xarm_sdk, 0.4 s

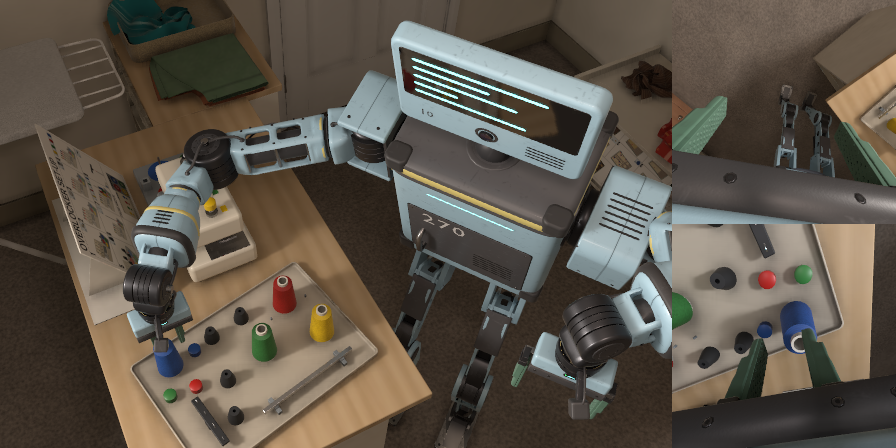R 530 -448 154, 0 1 -100, 84 -54 -1, 36. L 388 254 407, 1 -1 -100, 7 -100 1, 110. Base. Camera 961 176 1430, -54 -30 -79, -50 87 1
right.set_servo_cartesian([529.7, -448.4, 153.7, -179.7, -0.3, 57.5])
right.set_gripper_position(280)
left.set_servo_cartesian([388.2, 254.3, 406.5, 179.4, -0.3, 4.0])
left.set_gripper_position(850)
base.move(0.0, 0.0, 0.0)

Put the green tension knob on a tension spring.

right.set_servo_cartesian([585.3, -431.2, 79.4, -180.2, -0.3, 67.7])
left.set_servo_cartesian([388.2, 254.4, 406.3, 179.3, -0.3, 4.0])
